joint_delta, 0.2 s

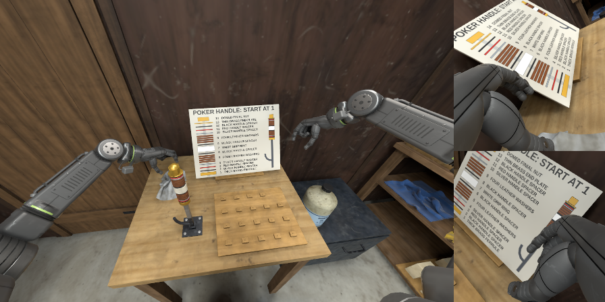R joints 113 78 -105 92 114 -60 2, 523 -371 246, -9 33 -94, 97 26 -1, 28, tips 13 11 105, 12 68 105, 5 36 62, -8 34 55, -18 33 50. L joints 63 39 -57 77 101 -55 -37, 617 122 136, 6 -32 -95, -49 82 -31, 60, tips 12 -3 104, 20 -75 105, 6 -75 105, -9 -33 56, -18 -33 50. Torso joints 662. Base. Camera 138 -19 564, 76 -16 -62, -21 -98 0

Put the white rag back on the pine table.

done
